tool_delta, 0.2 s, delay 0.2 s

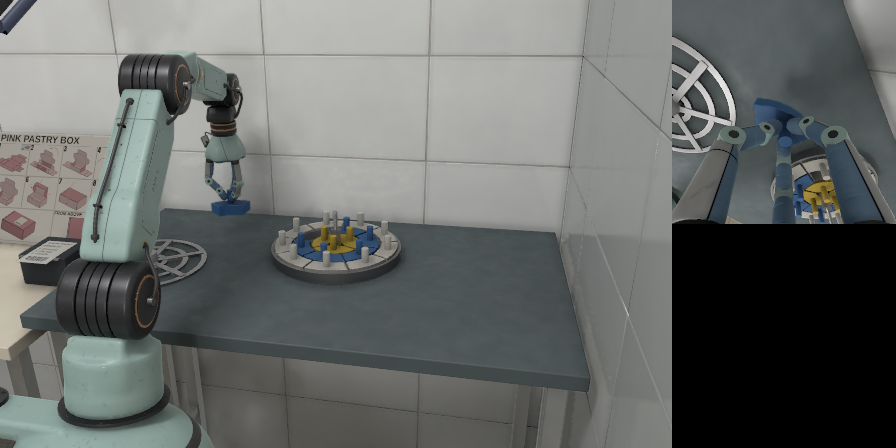R -269 491 1425, 0 100 0, 98 0 19, 9, tips 0 -11 146, 11 6 146, -12 7 146. Base. Camera 600, -1 37 93, 100 2 0

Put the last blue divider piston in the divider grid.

R450589478499499469491t500511494i484492490m516491490 B500500500
